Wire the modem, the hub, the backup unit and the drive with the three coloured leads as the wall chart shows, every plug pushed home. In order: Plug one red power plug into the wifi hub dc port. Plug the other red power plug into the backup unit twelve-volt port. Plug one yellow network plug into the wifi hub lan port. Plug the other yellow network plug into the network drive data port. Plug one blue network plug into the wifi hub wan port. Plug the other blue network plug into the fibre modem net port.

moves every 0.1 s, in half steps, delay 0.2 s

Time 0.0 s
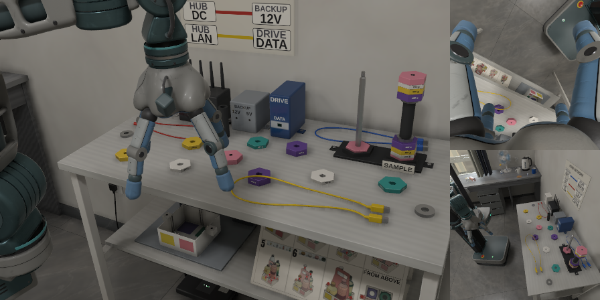C528 R477586405500600500425500567160t500407658i593500658m500593658r407500658e407530404

hold
B504500503
B515500509
B529500519
B541501527
B550502533
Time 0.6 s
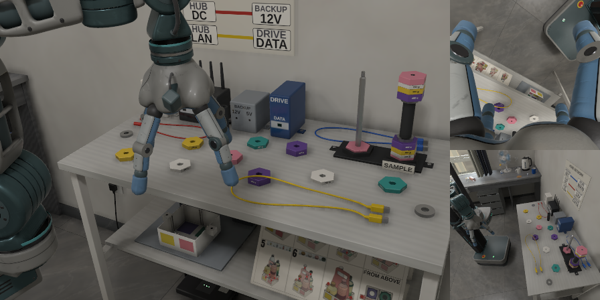C528 R480586410501600500424500565160t500407658i593500658m500593658r407500658e408530407

R501498504 B556502535
B557502535
B553502533
B547501529
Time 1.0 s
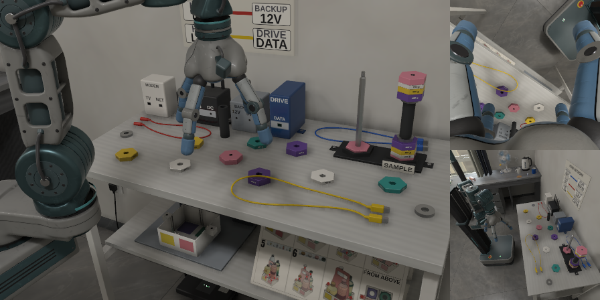C528 R494586442500600500418500557160t500407658i593500658m500593658r407500658e422530429

B537501521
R499500496 B524501515
hold
hold
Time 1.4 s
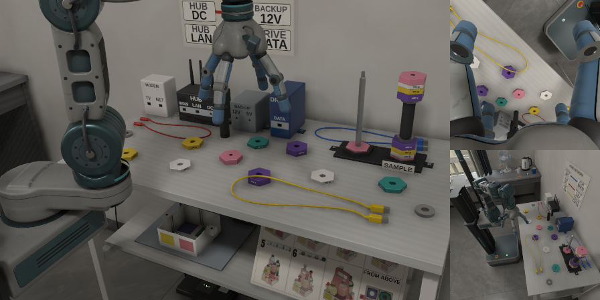C528 R503586469500600500413500550160t500407658i593500658m500593658r407500658e433530451

hold
hold
hold
hold
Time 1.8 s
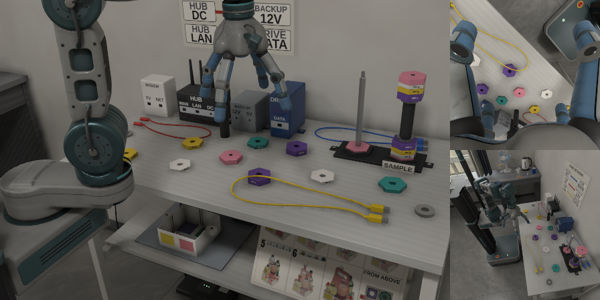C528 R503586469500600500413500550160t500407658i593500658m500593658r407500658e434530453

R498504516500504500500t500506500i494500500m500494500r506500500
R498510534500506500500t500512500i488500500m500488500r512500500e491500519
R495510540500508500500t500512500
R491508539498508500500t500511499i489500499m500489499r511500499
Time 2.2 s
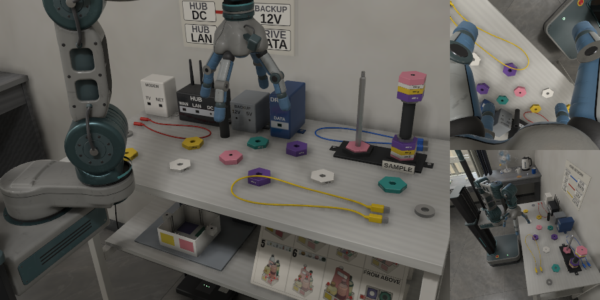C528 R503587471500600500414500552160t500410658i590500658m500590658r410500658e434530454

R493508537500510500500t500511500i489500500m500489500r511500500
R492518560500514500500t500511500i489500500m500489500r511500500
R490524586500518500500t500512500i488500500m500488500r512500500
R488526596500520500500t500511500i489500500m500489500r511500500
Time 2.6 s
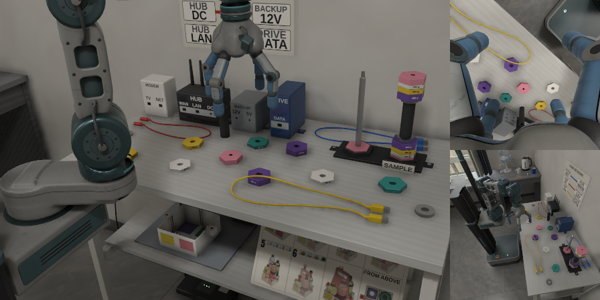C528 R501590482500600500419500559128t500427658i574500658m500574658r426500658e433530459

R488528596500520500500t500511500i489500500m500489500r511500500
R488528594500520498500t500512500i489500500m500489500r511500500
R488528596500520500500t500512500i489500500m500489500r511500500
R488528596500522500500t500512500i488500500m500489500r512500500
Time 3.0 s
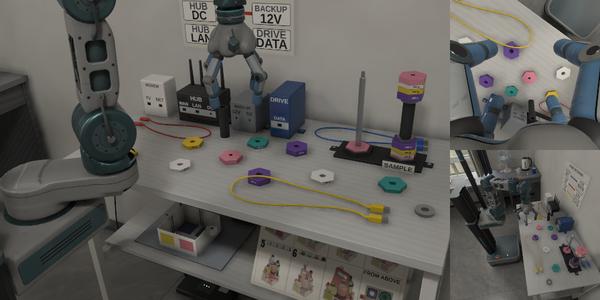C528 R499595501500600500428500569105t500439658i563500658m500563658r437500658e434530466

R488528596500522498500t500512500i488500500m500488500r512500500
R488526596502520499500t500512500i488500500m500488500r512500500
R488526596502520500500t500512500i488500500m500488500r512500500
R488528596500520500500t500506500i487500500m500487500r513500500
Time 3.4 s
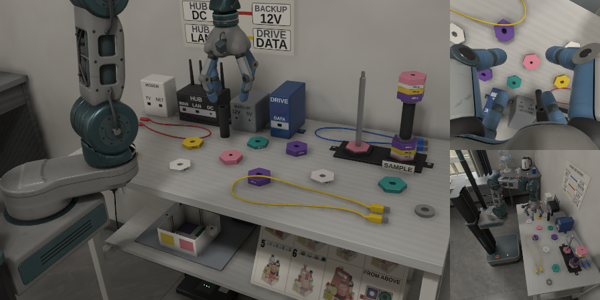C528 R495601521500600499440501580077t500454658i550500658m500550658r450500658e437531477

R488528596500520500500t500505500i494500500m500494500r506500500
R488528594502522500500i494500500m500494500r506500500
R488528592502520499500t500504499i496500499m500496499r504500499
R489530588502518499500t500508497i488500496m500488496r512500496
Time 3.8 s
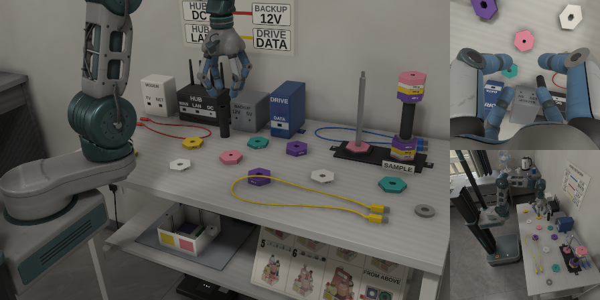C528 R492607542500600499454501589056t500463658i538500658m500538658r462500658e441533491

R489532582500516498500t500501500i498500500m500498500r502500500
R491534572500514500500t500498501
R493536566502510500500
R495538556502508499500
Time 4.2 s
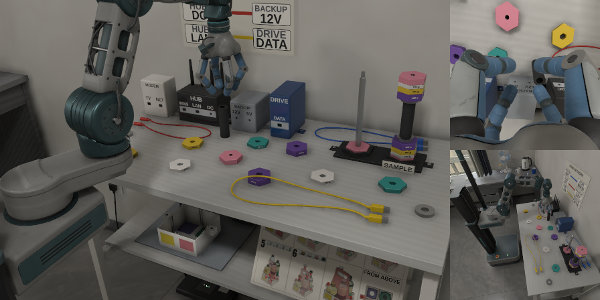C528 R490614561500600499466501594044t500468656i531500656m500532656r469500656e444537505

R495540548
R494540542500502500500i501500500r499500500
R498540534
R499528520
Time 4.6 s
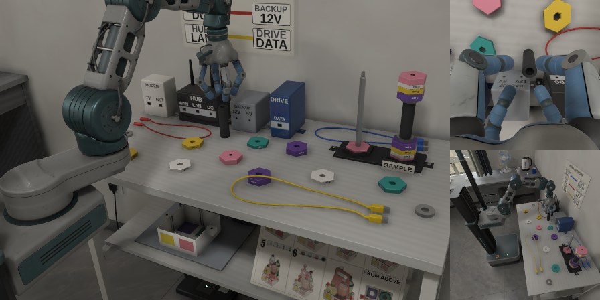C528 R488624574500600499471501596050t500465658i534500658m500534658r466500658e446544518

R501510506502500499500
hold
hold
R500514500
